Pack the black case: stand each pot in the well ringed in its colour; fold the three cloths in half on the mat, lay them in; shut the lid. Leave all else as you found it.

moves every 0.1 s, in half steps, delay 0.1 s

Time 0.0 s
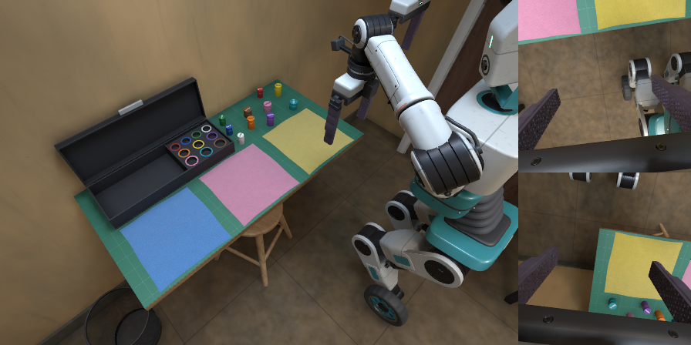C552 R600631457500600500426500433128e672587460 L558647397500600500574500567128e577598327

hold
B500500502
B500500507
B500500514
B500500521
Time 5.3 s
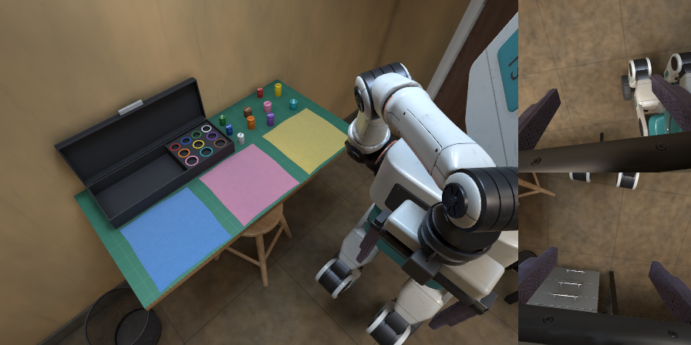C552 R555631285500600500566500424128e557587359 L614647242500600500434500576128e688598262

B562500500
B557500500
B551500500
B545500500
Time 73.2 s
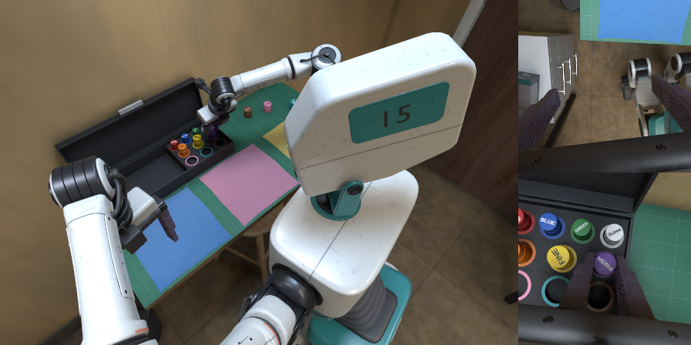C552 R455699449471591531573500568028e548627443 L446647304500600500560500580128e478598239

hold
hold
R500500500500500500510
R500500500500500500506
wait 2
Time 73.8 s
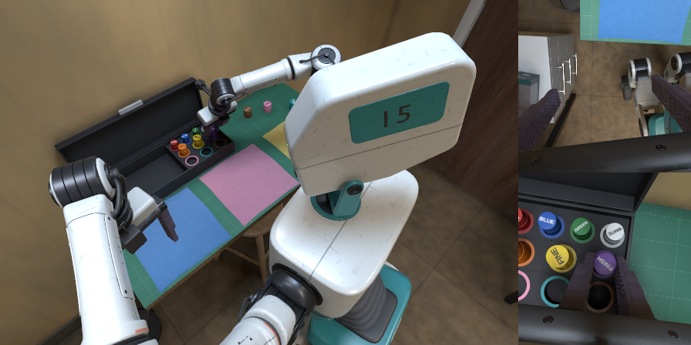C552 R455700449471591531573500568028e548627443 L446647304500600500560500580128e478598239

hold
hold
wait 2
R500486500
R501470502
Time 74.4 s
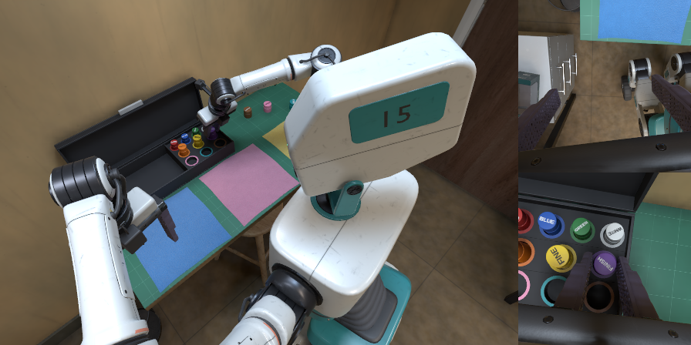C552 R455700449471591531573500568034e548627443 L446647304500600500560500580128e478598239

R507458508
R516454522500500500512
R534468543
R549486562e553498520
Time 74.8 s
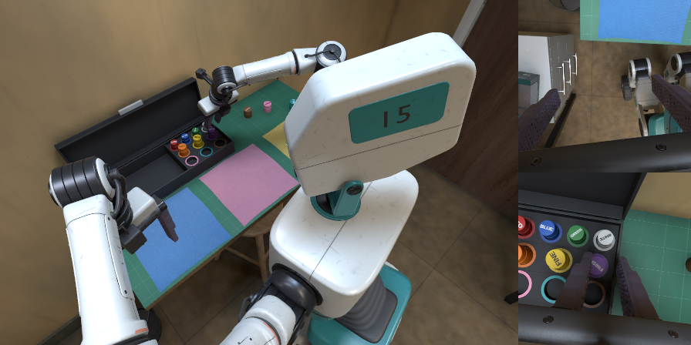C552 R458691452471591531573500568034e550625443 L446647304500600500560500580128e478598239

R556496570
R558500571
R559500573
R557500574
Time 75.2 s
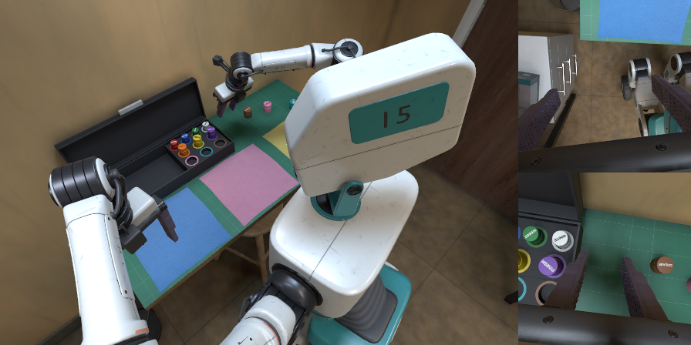C552 R470690468471591531573500568046e563626448 L446647304500600500560500580128e478598239

R557500574
R558504571
R552522565e541516509
R542542553
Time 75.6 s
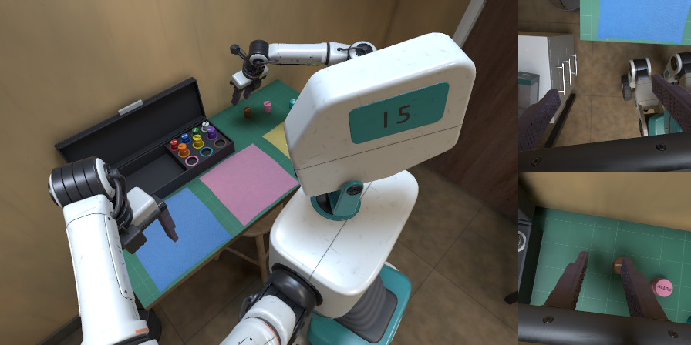C552 R481690482471591531573500568046e575630451 L446647304500600500560500580128e478598239

R523558530
R510568509
R500562500
R500550500
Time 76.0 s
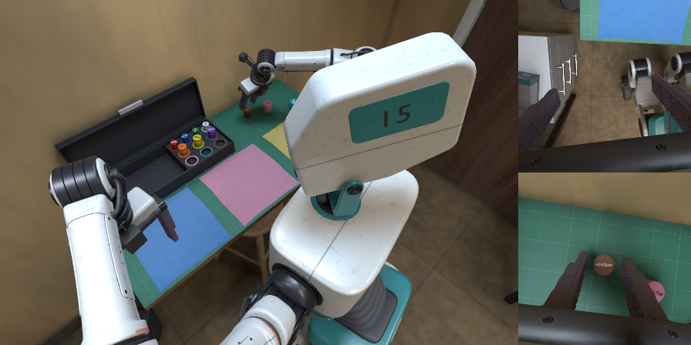C552 R487704489471591531573500568046e580635453 L446647304500600500560500580128e478598239

R500534500
R500522500
hold
hold
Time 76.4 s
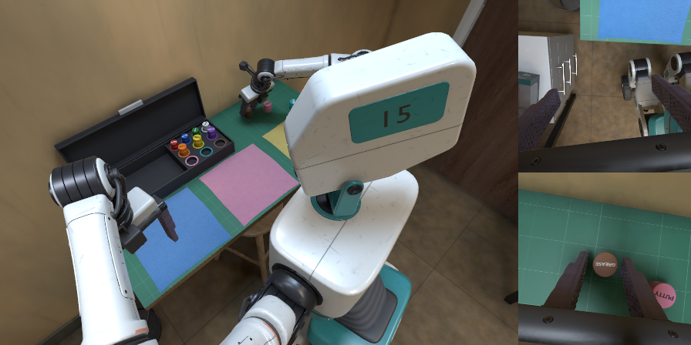C552 R487710489471591531573500568046e579638454 L446647304500600500560500580128e478598239

R500500500
R500500500500500500480
hold
hold
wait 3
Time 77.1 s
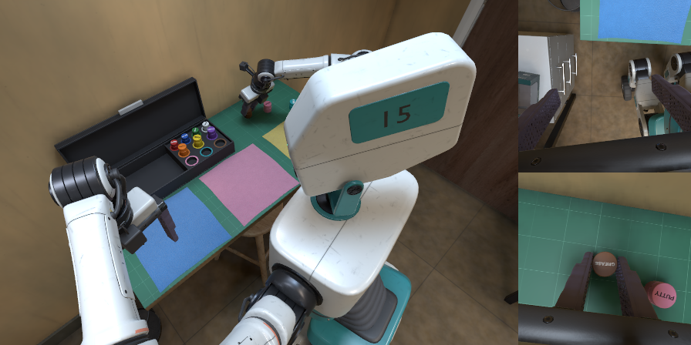C552 R487710489471591531573500568033e579638454 L446647304500600500560500580128e478598239

hold
R500500500500500500494
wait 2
R500486500
R500472500
R500456500
R500444500e500476494
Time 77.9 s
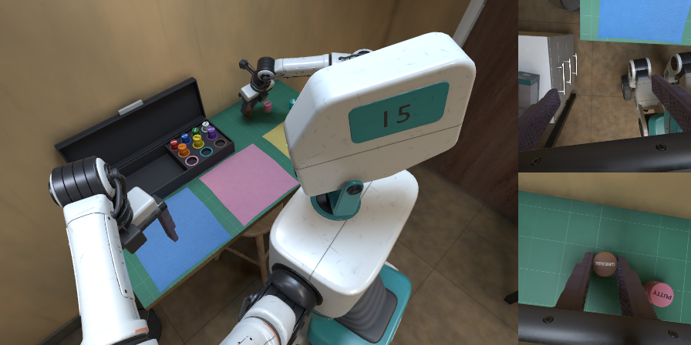C552 R487707489471591531573500568032e579637454 L446647304500600500560500580128e478598239

R497428499
R496422493
R486434471
R476454447
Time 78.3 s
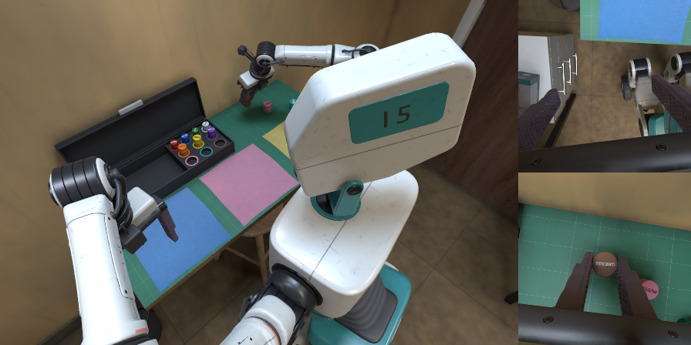C552 R486693488471591531573500568032e579632452 L446647304500600500560500580128e478598239

R465478429
R461492423
R462500420e462476488
R462502420
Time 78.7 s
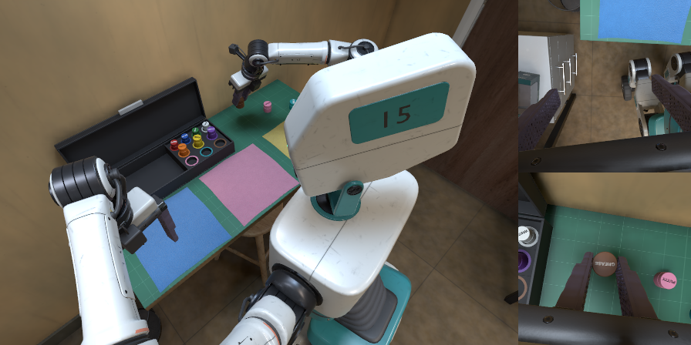C552 R479687474471590531573500568032e574627450 L446647304500600500560500580128e478598239

R462500420
R462500420
R462500420
R461502423
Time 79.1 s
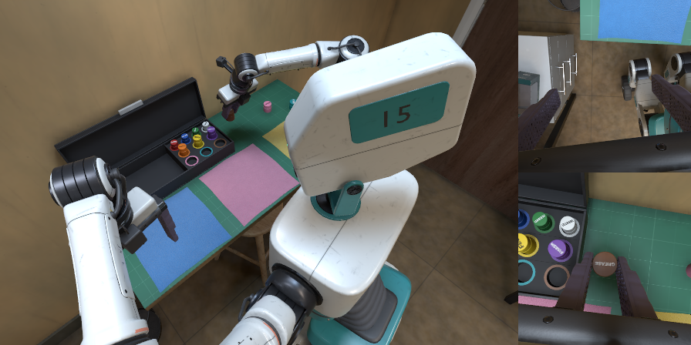C552 R471687457471591531573500568032e565623447 L446647304500600500560500580128e478598239

R466514431e452486478
R472528444
R485536467
R495540487
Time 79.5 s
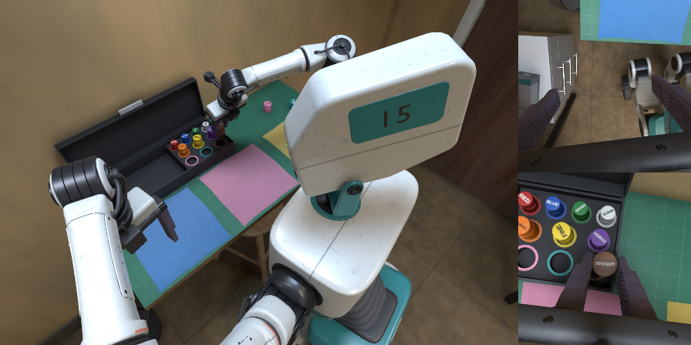C552 R464690442471591531573500568032e555620443 L446647304500600500560500580128e478598239

R499532496
R499520498
R500510500
hold
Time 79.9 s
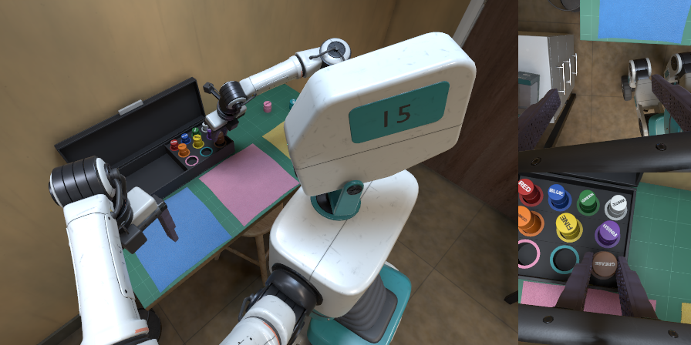C552 R463697440471591531573500568032e553623443 L446647304500600500560500580128e478598239

hold
hold
R500502500
R500508500
R500514500
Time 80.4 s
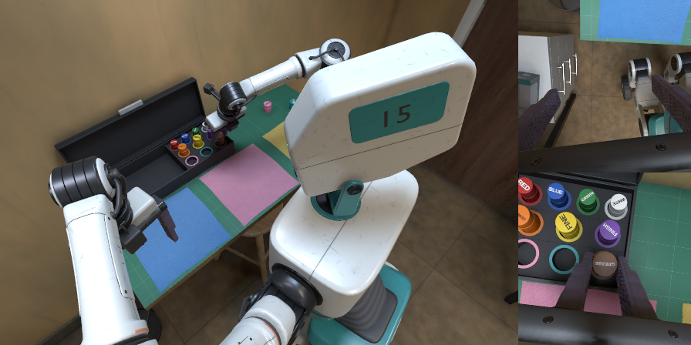C552 R463697440471591531573500568032e553623443 L446647304500600500560500580128e478598239

R500516500
R500516500
R500514500
R500512500
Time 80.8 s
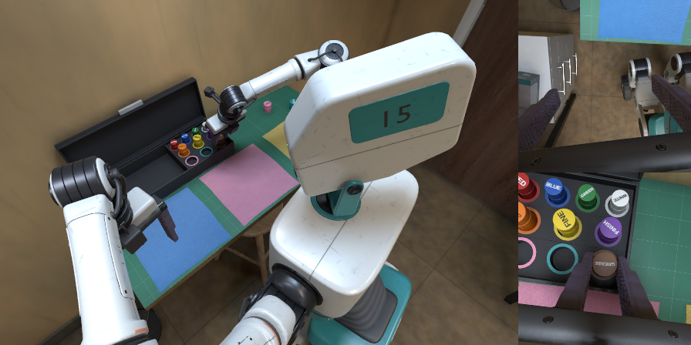C552 R463701440471591531573500568032e552625444 L446647304500600500560500580128e478598239

R500508500
R500504500
hold
hold
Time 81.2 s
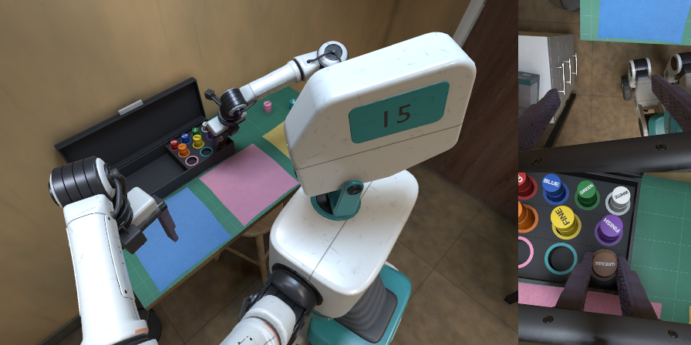C552 R463702440471591531573500568032e552625444 L446647304500600500560500580128e478598239

R500500500500500500510
R500500500500500500503
hold
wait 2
R500500500
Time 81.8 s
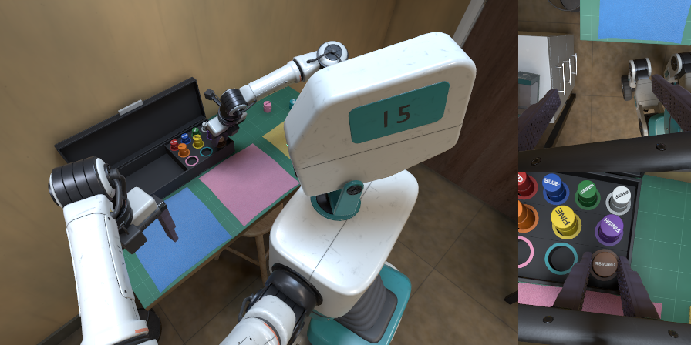C552 R463702440471591531573500568035e552625444 L446647304500600500560500580128e478598239

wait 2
R500486500
R500470500
R503452503
R511446509500502500511
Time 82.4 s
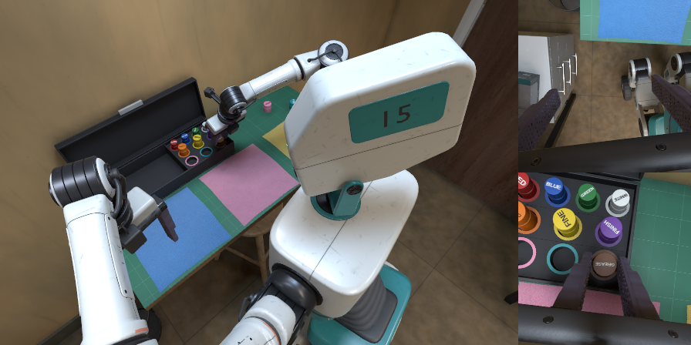C552 R463699440471591531573500568035e552624444 L446647304500600500560500580128e478598239

R533456529
R557474548e568494519
R571490560e582504523
R572496562e584514522
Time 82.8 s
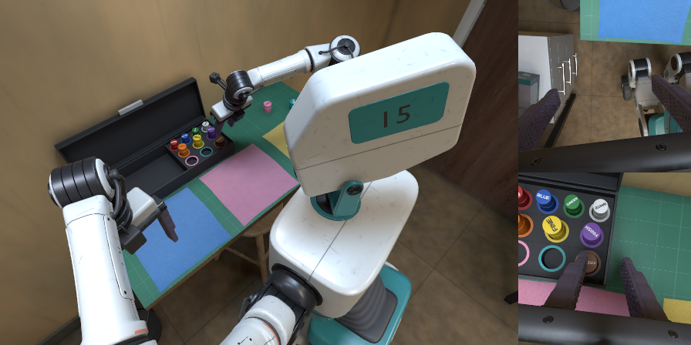C552 R470690446471591531574500568046e561622446 L446647304500600500560500580128e478598239

R572500562e583520520
R574500561e579524515
R574502561e580528511
R574502561e576528506
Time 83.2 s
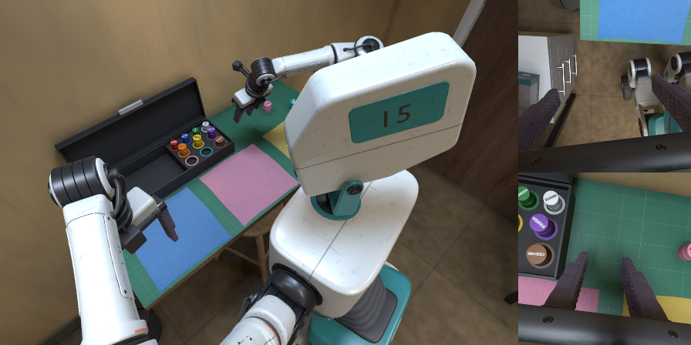C552 R486690460471590531574500568046e580626450 L446647304500600500560500580128e478598239

R572500562
R574500561
R574500561
R572500562
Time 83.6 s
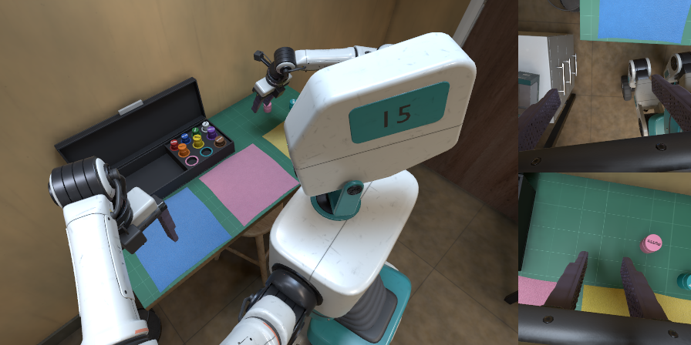C552 R502690473471591531574500568046e597633451 L446647304500600500560500580128e478598239

R573500564
R574500563
R574500561
R571504560
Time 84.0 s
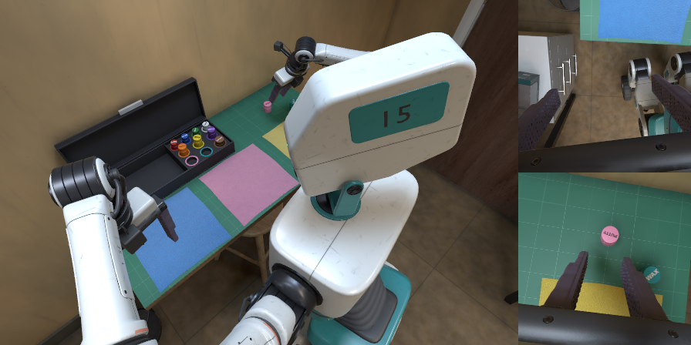C552 R516690485471591531574500568046e610642449 L446647304500600500560500580128e478598239

R566520556
R556538546499500498500
R533556529
R512568511
